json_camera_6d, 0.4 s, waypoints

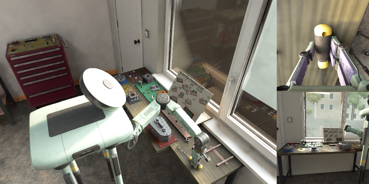R 396 486 1317, 4 80 60, -82 37 -43, 32. Base. Camera 1209, -4 -80 -60
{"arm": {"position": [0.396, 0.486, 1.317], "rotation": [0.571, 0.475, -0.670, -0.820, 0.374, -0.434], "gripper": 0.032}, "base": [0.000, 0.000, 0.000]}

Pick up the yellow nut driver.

{"arm": {"position": [0.396, 0.479, 1.312], "rotation": [0.584, 0.468, -0.663, -0.810, 0.382, -0.444], "gripper": 0.001}, "base": [0.000, 0.000, 0.000]}
